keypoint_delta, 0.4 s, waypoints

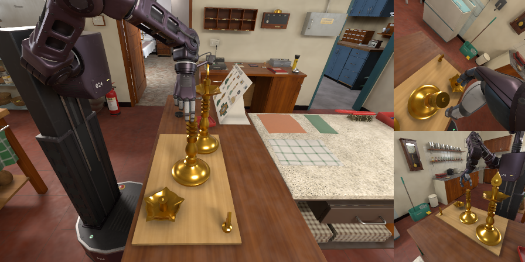R -15 269 523, -1 98 22, 3 22 -98, 59, tips 12 3 105, 20 75 105, 5 75 105, -8 34 55, -18 33 47. Base. Camera 1395, 2 55 84, 100 -3 0

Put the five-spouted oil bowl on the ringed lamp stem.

R494516473429506468524499490t499500499i500500500m500500500r500500501l500500501 B500500500
